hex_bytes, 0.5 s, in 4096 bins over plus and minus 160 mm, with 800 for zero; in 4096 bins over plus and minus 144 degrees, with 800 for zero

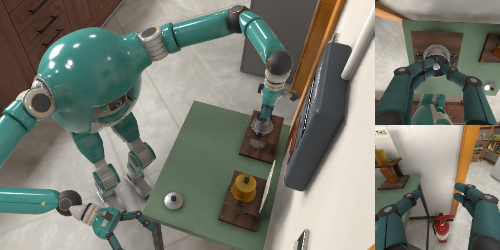R -122 978 360, 89 28 -35, -37 1 -93, 66, tips 0 -42 146, 12 41 146, -12 41 147. L 263 917 766, 0 100 0, -35 0 -94, 12, tips 0 15 145, 12 -14 146, -12 -13 147. Base. Camera 1098, 0 78 62, 100 0 0

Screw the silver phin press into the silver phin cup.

80080080080080080077F80080080080080080080080080081B7E97FD7FE801474E86800800800800800800800800800800800800
